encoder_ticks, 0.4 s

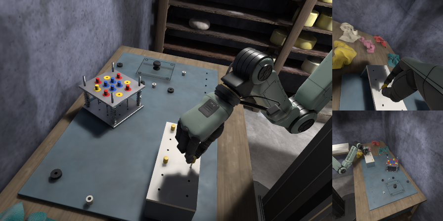R joints -30 8 126 10 -93 -10, 485 297 1041, 5 7 -100, 71 70 8, 0, tips 19 42 149, 22 68 151, 8 52 83, -13 48 74. Torso joints 732. Base. Camera 547 664 1493, 5 -75 -66, -98 -17 12
1711,2141,3480,2167,987,1930,0,19,42,149,22,68,151,8,52,83,-13,48,74,732,0,0,2048

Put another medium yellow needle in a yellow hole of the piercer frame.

1715,2224,3528,2168,854,1952,0,21,50,147,24,59,148,8,53,78,-13,49,71,732,0,0,2048
